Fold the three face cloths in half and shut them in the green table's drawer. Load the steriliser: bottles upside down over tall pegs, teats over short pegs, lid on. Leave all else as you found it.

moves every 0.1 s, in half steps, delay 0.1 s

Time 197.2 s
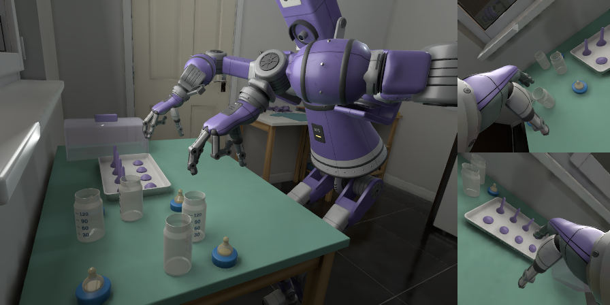C518 R446563476500600500412500452096t515488623i523604625m507607625r490541566e483500562 L496553384500600500588500547096t515512623i524394624m507394626r490460566e585500360

B508500500
hold
hold
hold
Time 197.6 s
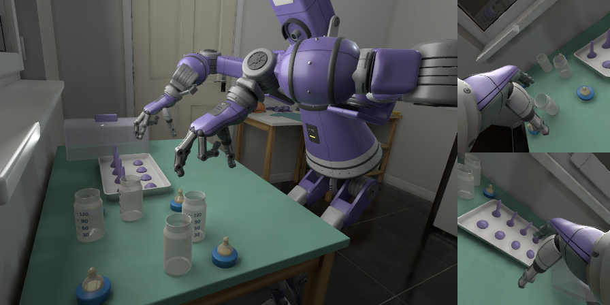C518 R442563474500600500412500452096t515488623i523604625m507607625r490541566e478500559 L491553381500600500588500547096t515512623i524394624m507394626r490460566e581500357

hold
hold
hold
L495510497t500497501i500502501m500501500
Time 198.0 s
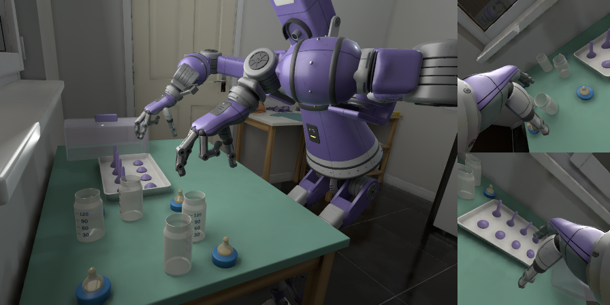C518 R442563474500600500412500452096t515488623i523604625m507607625r490541566e478500559 L492553382500600500588500547096t515512623i524394624m507394626r490460566e581500358

L488520490t500494501i500505501m500507499
L483528486t500491501m500510500
L481530485500498500500t500491500i500507500m500511500
L482532484t500495500i500510500m500505500
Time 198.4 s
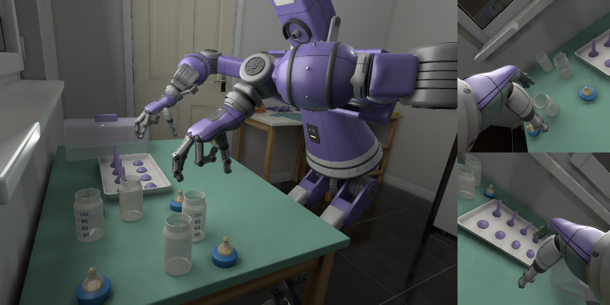C518 R442563474500600500412500453096t515488623i523604625m507607625r490541566e478500559 L489557380500600500588500547091t515506624i524399625m506400625r490460566e579502358

L482532484t500495500i500505500m500505500
L489536491t500496500i500505500m500504500
L497540498t500495500i500501500m500502500
L500540500t501488501i500505501m500505500r500499498
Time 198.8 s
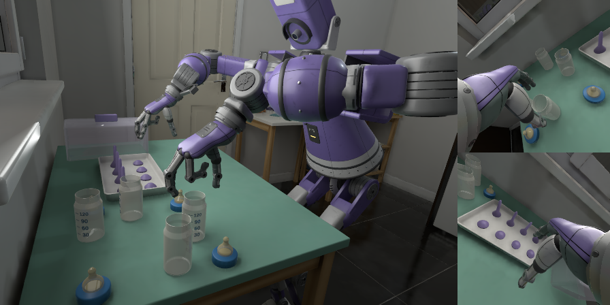C518 R442563474500600500412500453096t515488623i523604625m507607625r490541566e478500559 L486564377500600500588500548076t515499624i524407625m506408625r490460566e577505358

L500540500t500498500i500501500m500501500r500499500e492510502
L500532500t500502500r500500501
L500524500r500501501
L500514500
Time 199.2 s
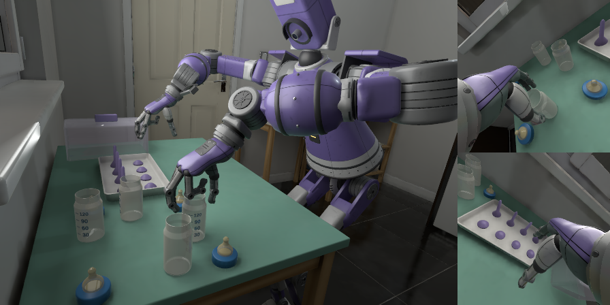C518 R442563474500600500412500452096t515488623i523604625m507607625r490541566e478500559 L486572377500600500588500548068t515494625i524410626m506410625r490459566e575508358

hold
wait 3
Lt500498500i500502500m500503500
Lt500492500i500508500m500508500
Lt500488500i500512500m500512500
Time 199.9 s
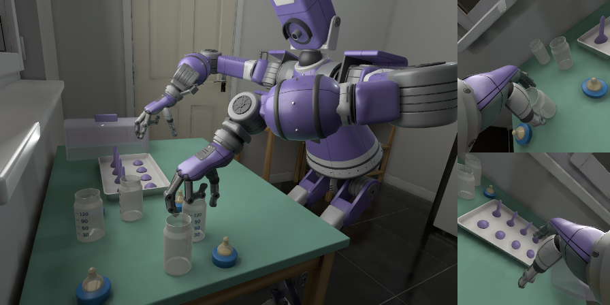C518 R442563474500600500412500452096t515488623i523604625m507607625r490541566e478500559 L486574377500600500588500548069t515495624i524411625m506411625r490460566e575509358

Lt500489500i500511500m500512500
Lt500498500i500501500m500502500
Lt501488498i499506499m500506498r500499498
Lt502476495i499511498m500511497r500500497
